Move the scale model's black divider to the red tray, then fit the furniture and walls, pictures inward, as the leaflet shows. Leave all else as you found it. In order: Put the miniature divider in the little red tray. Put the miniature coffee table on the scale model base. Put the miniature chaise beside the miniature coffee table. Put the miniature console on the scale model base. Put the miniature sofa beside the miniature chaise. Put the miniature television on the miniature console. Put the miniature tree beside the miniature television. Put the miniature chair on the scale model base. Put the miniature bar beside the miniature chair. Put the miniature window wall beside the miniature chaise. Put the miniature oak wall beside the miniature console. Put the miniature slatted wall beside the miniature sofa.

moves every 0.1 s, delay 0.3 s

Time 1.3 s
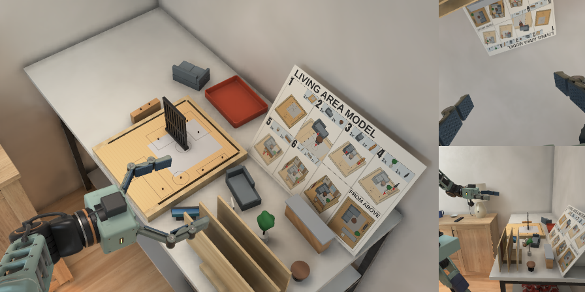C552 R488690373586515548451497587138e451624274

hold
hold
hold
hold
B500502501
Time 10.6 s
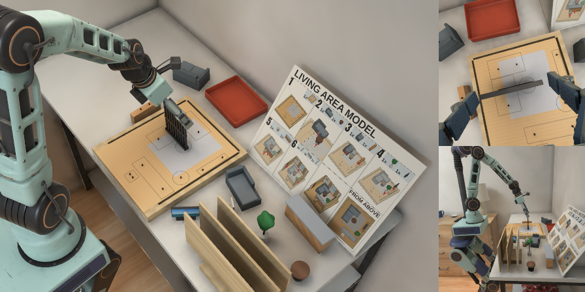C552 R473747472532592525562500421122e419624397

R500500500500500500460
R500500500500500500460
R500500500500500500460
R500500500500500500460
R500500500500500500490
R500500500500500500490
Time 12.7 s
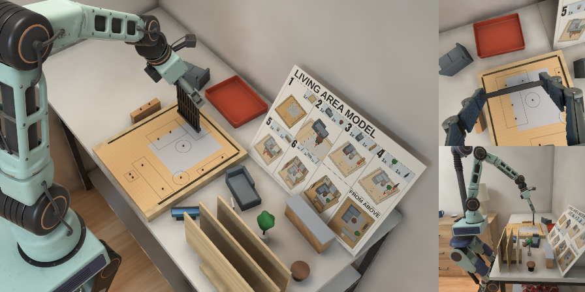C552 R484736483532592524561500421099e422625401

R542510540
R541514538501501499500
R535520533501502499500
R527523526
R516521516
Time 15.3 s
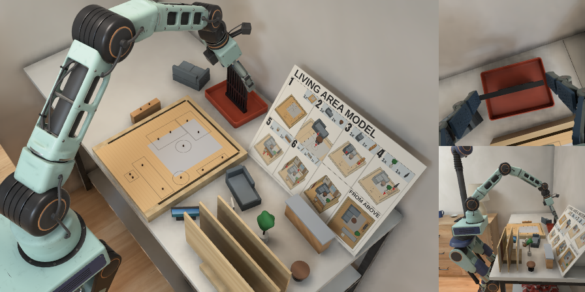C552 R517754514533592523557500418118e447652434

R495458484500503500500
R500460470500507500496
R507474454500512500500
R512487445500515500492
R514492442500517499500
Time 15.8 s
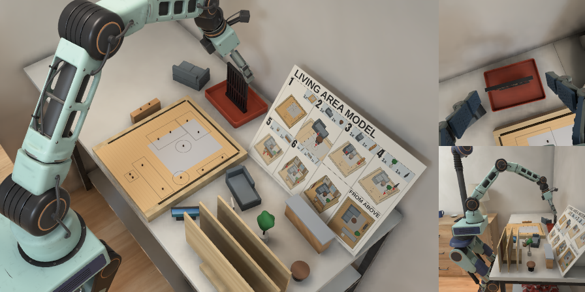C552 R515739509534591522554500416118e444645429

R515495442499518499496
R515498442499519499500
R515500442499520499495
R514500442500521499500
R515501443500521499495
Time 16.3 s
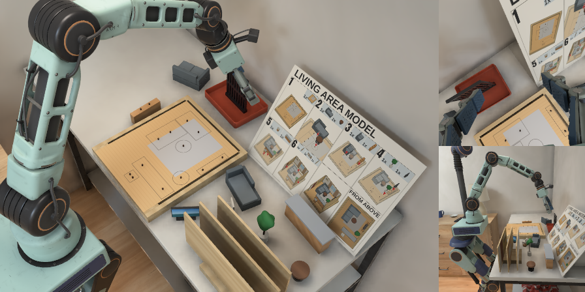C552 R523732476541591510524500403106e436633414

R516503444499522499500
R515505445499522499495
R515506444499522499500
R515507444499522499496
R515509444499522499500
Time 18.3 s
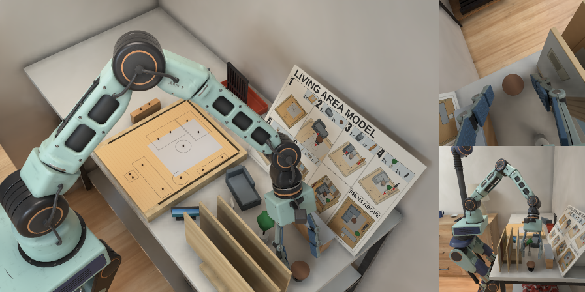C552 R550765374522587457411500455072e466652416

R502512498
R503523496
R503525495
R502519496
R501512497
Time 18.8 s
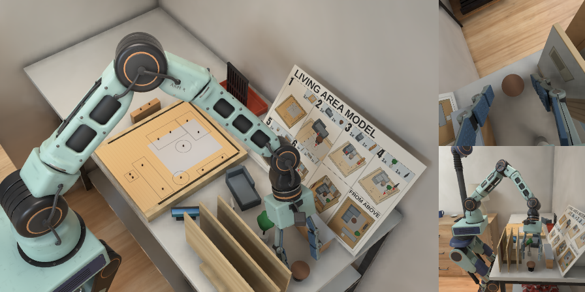C552 R551769373522587457411500455072e466653416

R501507499
hold
hold
R500500500500500500460
R500500500500500500460
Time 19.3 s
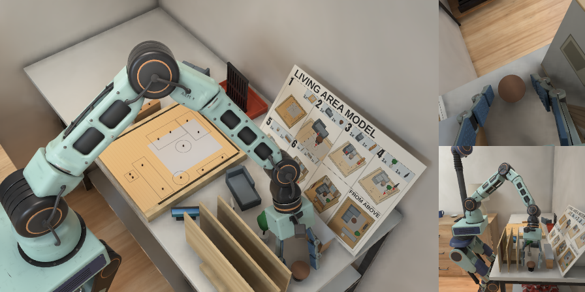C552 R552776372522587457411500455072e471658417

R500500500500500500460
R500500500500500500460
R500500500500500500460
R500500500500500500490
R500500500500500500490
R500500500500500500490
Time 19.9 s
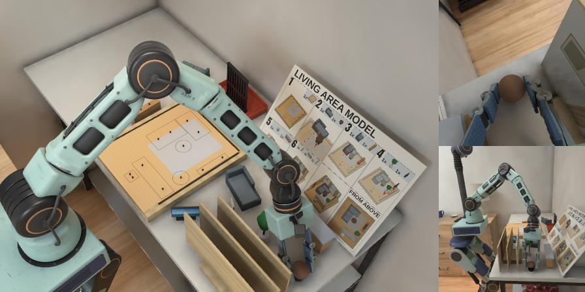C552 R552776372522587457411500455044e471658417

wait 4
R500488500
R500474500
R499457501501498500500e483473486
R497447503500496501500e475467484
R490444512500492501500
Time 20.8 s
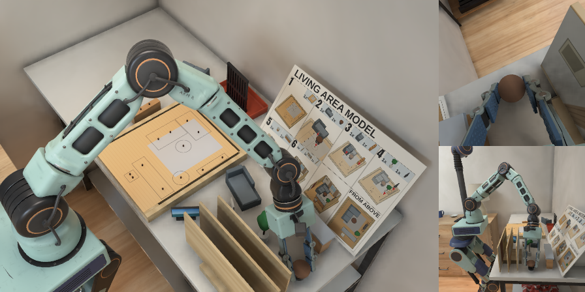C552 R552771372523587457411501455044e469655416

R482449524500487500500
R473460534499484500500
R467471540499483500500
R464481545499482501500
R463488546500481501500
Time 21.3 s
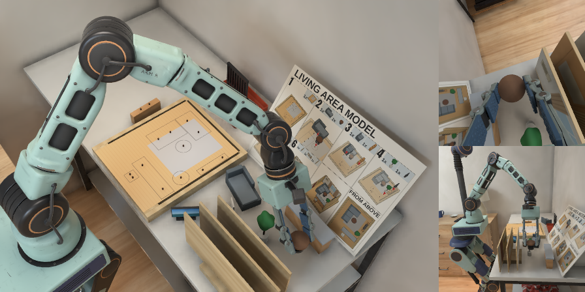C552 R544745381531588463421501439044e449636409

R463494547500479501500
R462498548500479501500
R462502548500479501500
R462504546500479501500
R462506546500478501500
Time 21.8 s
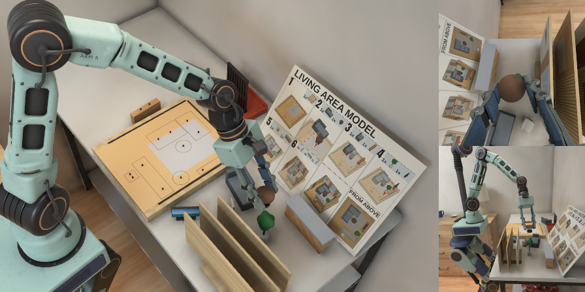C552 R524738406542587475449501414044e427626401

R463508547501478501500
R463511546500479501500
R463513545500479500500
R463516546501479500500
R463518545501480501500
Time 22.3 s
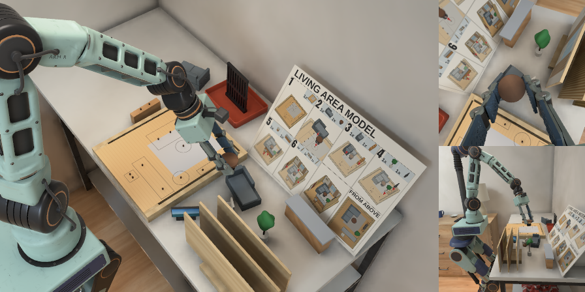C552 R506741429548587492483500401044e420623395

R464521544500481501500
R465525543500483501500
R468529539501485501500
R474531531501487500500
R483528519501490501500
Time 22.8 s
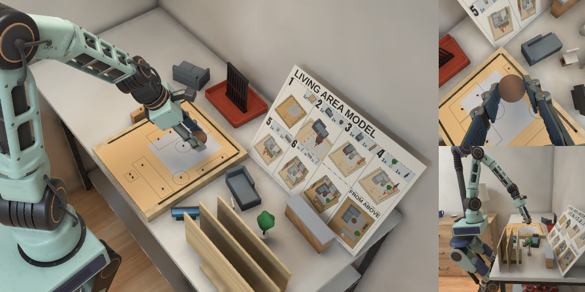C552 R485753456548587511523499403044e416625404

R492520509500494501500
R498510502
R500503500
hold
hold
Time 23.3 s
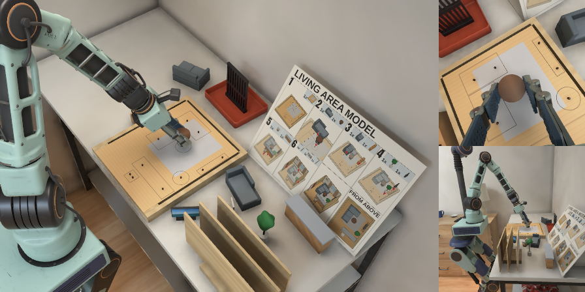C552 R477765465545588518537500407044e412630418

R501503500
R501506501
R501507501
R500505500
R500504499
R500504500
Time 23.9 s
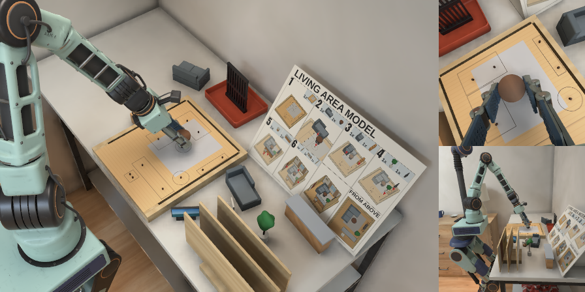C552 R477767465545588518537500407044e410632421

R500505500
R500504500
R500502500
hold
R500502500500500500500
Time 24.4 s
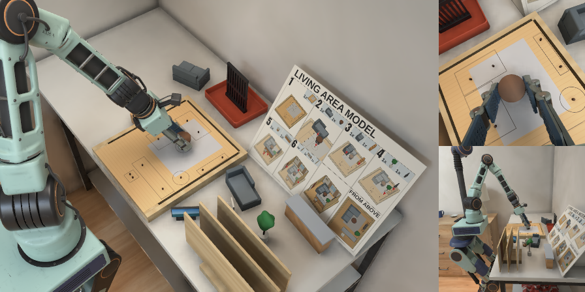C552 R477769465545588518537500407044e408634424

hold
hold
R500502500500500500514
hold
hold
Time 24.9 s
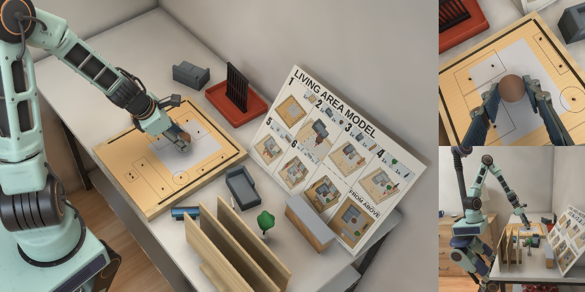C552 R477769465545587518537500407044e407634425

hold
R500497500
R497487499
R497475495500500500517
R507467484499499502500
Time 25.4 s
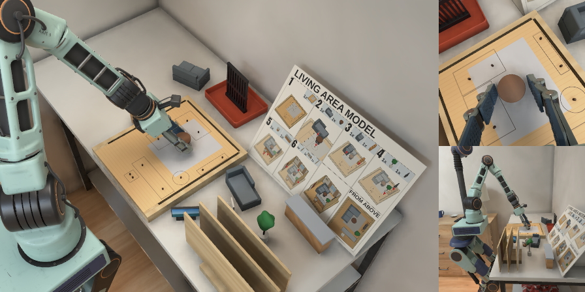C552 R477769465545587518537500407058e406634425

R520467473499499504540
R531477467499499504535
R536489466498498504540
R540497466497498505531
R543501464497498505500
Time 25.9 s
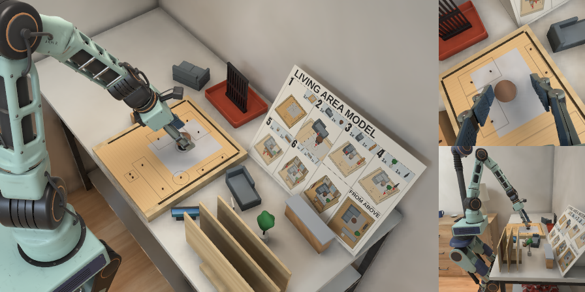C552 R482755457542589518538501407083e419624400

R543505464498498504507e525504496
R546511464e530507498
R545517467
R534524476
R521522486
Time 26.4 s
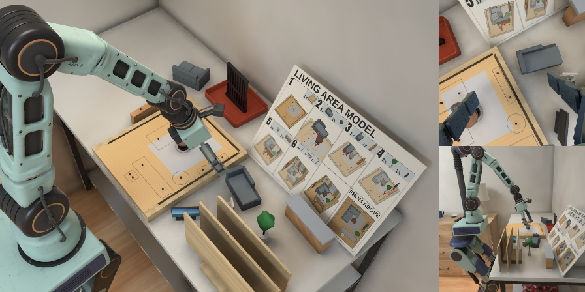C552 R501755440534593516541501409125e429625395

R509512495
R502503498
hold
hold
R503517501
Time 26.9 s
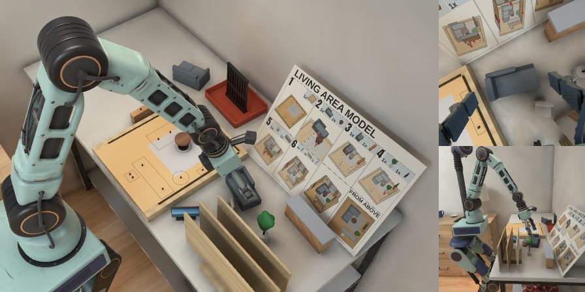C552 R517764429534593516541500409125e445630395

R506533502
R506537503
R505529503500500500500
R503519502
R502510501
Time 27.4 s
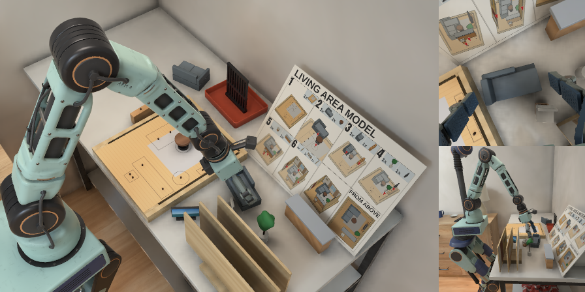C552 R518773430534593516541500409125e453635400

R500504500
hold
R500500500
R500499500500500500460
R500500500500500500460
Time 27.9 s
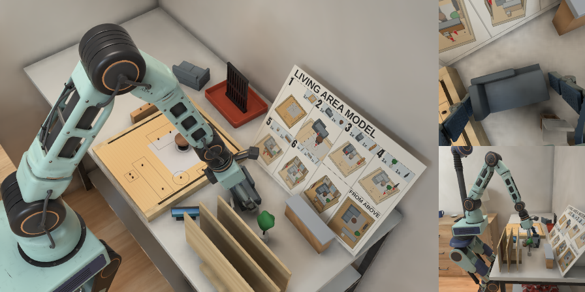C552 R519781430534593516541500409125e458639402

R500500500500500500460
R500500500500500500460
R500500500500500500460
R500500500500500500490
R500500500500500500490
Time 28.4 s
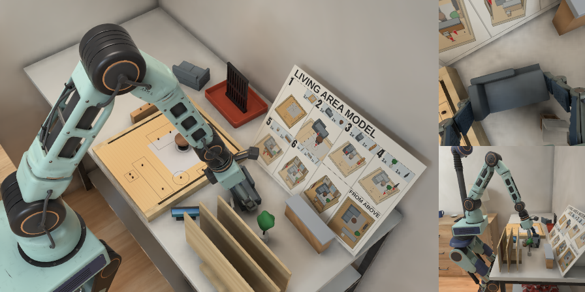C552 R519781430534593516541500409105e458639402

R500500500500500500490
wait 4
R499488501
R498474503
R493460512
R486454522500499500500
R479457532500497500500
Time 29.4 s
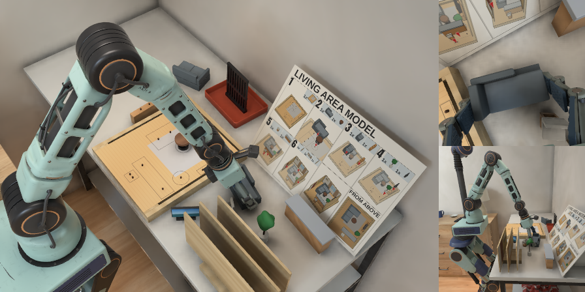C552 R519777431534593516541500409105e456638402

R473465541500494500500
R469474548500493500500
R467482551500492500500
R467491551500492500500
R466499552500492501500
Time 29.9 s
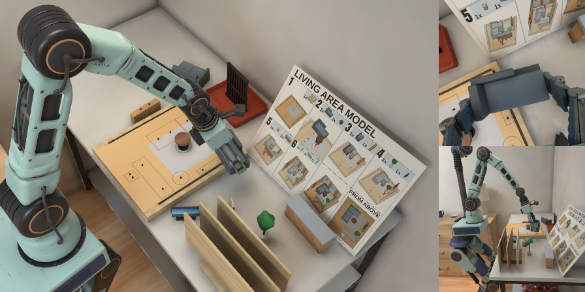C552 R509756447533593518547500412105e437628400

R466509552501493501500
R468518549501493500500
R474527539501495500500
R481531527500497500500
R489528515
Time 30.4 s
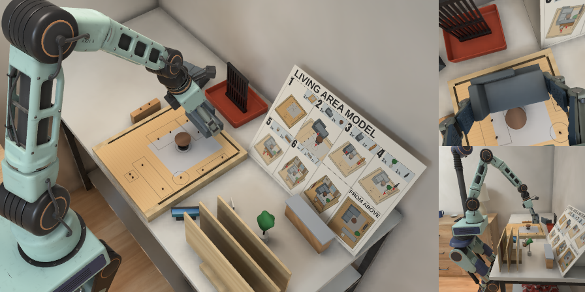C552 R489757477530593522559500419105e429630413

R496518506
R499509500
hold
hold
R501499500
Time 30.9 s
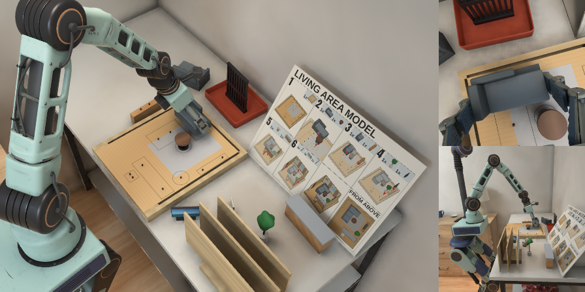C552 R484769485530593523561500421105e429636424

hold
R500503500
R500506500
R500506500
R500505500
R499504500
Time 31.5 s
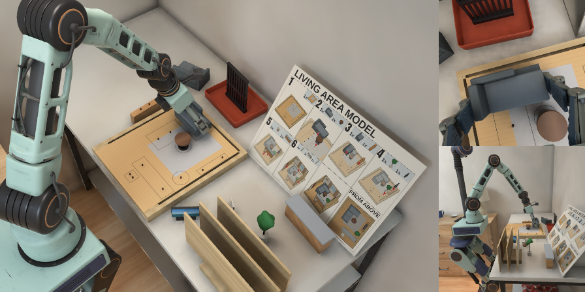C552 R484769485529593523561500421105e429637425

R500504500
R500504500
R500504500
hold
hold
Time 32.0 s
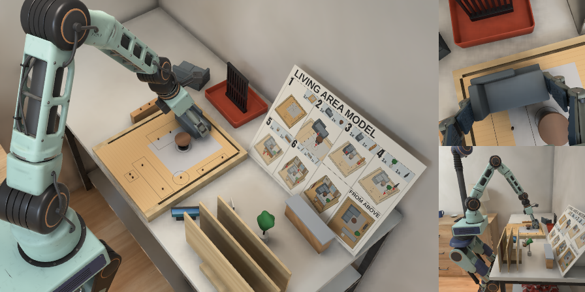C552 R484773485529593523561500421105e430639427

R500501500500500500512
hold
hold
hold
hold
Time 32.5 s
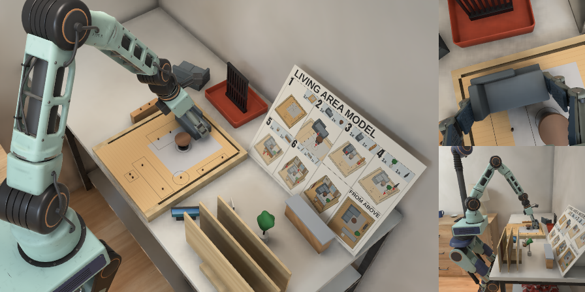C552 R484773485529593523561500421107e430639428

hold
R499493499
R497481497
R494467496500497500500
R491457496500493500500
R486459499500486500500
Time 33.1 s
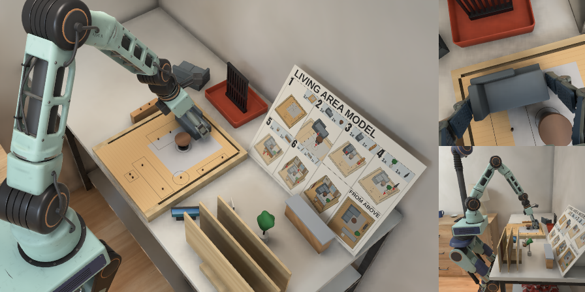C552 R484771485530593523561500421117e429637425

R479470505500477500500
R475484509500471501503
R474494512500469501500
R475499512500469500500
R475502512500469500500
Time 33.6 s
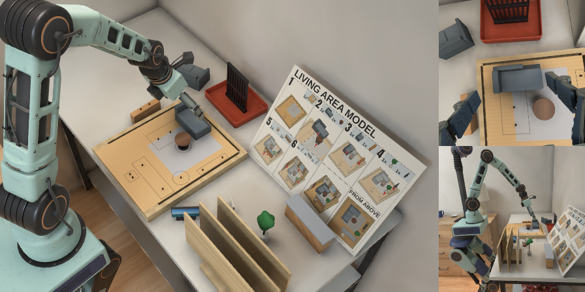C552 R476753485523592531580500440117e428628407

R477504512500469501500
R478507513500468501500
R479510512500469501500
R478512512500469501500
R479515511500469500503
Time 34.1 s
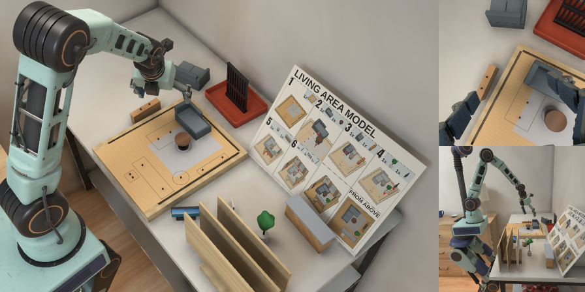C552 R463753491505593537599499489120e437629404

R481520511501469500500
R484522509501473501500
R490523507500478501500
R493518504500485500500
hold
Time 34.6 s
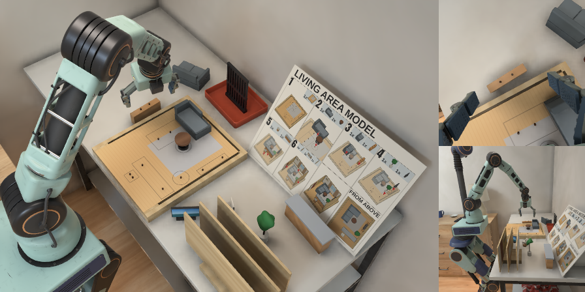C552 R451761498481593532586500551123e456641410

R499501500
hold
R501500501500500500500
hold
R500500500
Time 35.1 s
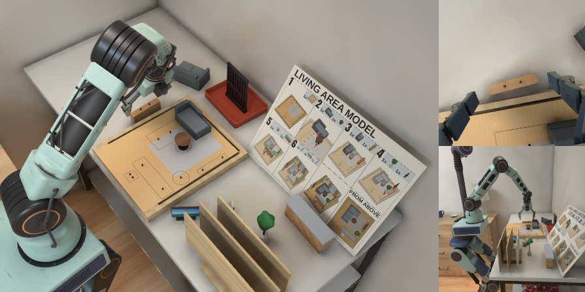C552 R449767499476593528576500565123e460645413

R499507501
R497519503500499500500
R497526504
R497525503500499500500
R498518502
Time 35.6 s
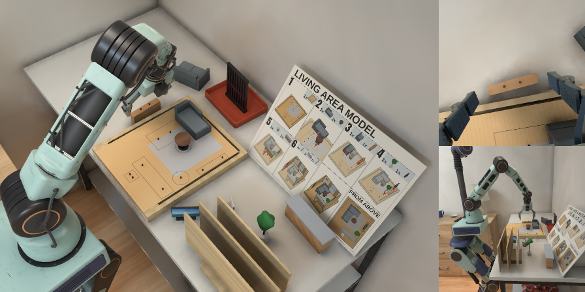C552 R449769500476593528576500565123e462648415

R499510501
R499505501
hold
R500500500
R500499499500500500460
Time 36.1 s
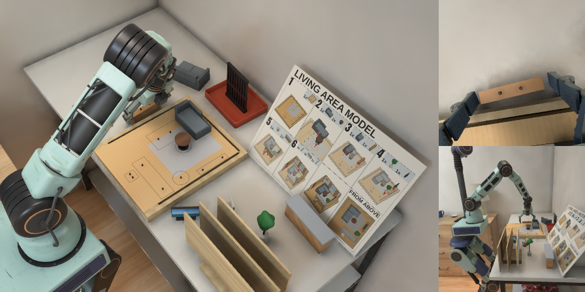C552 R448779501475593528575500567123e464652419

R500499500500500500460
R500500500500500500460
R500500500500500500460
R500500500500500500460
R500500500500500500490
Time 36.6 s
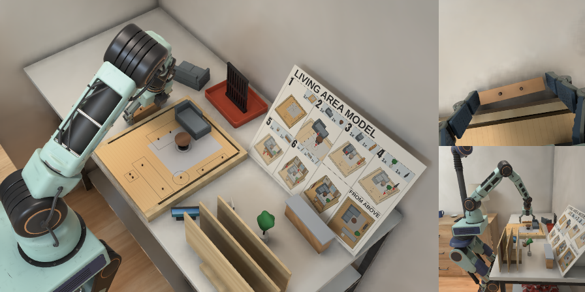C552 R448779501475593528575500567106e464653420

R500500500500500500490
R500500500500500500490
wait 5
R500489500
R500475500
R501459498
R504450496
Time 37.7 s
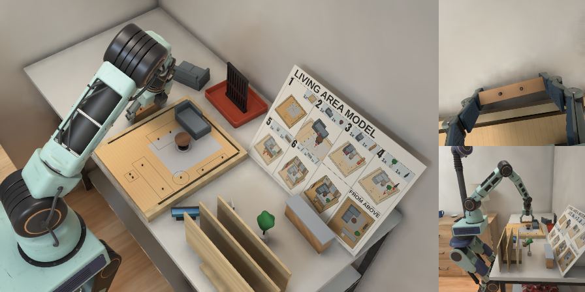C552 R448779501475593528575500567099e463652419

R515452485500501500500
R528461473
R538475463500501501500
R542487459499501501500
R543497458499501501500
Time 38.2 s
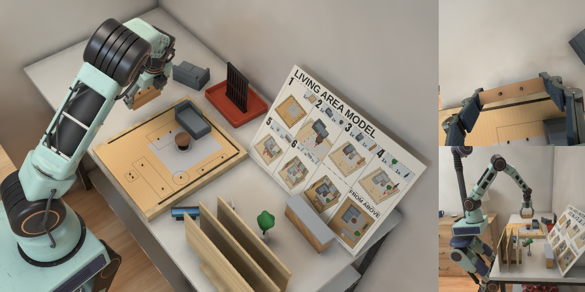C552 R450759498476593528575499566099e458641409

R545502457
R544507457500501500500
R543511458499502499500
R543515459499502499500
R541518461
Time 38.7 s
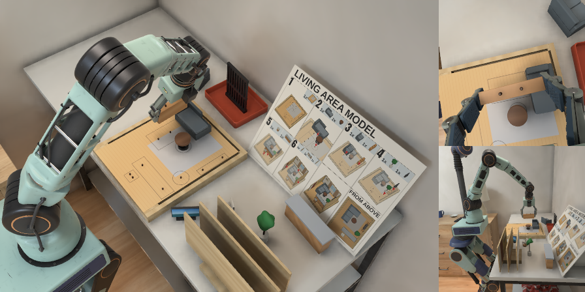C552 R475752474476593529577500564099e461638387

R536523464500501500500
R528525472
R518522483
R508516492499501499500
R502508497
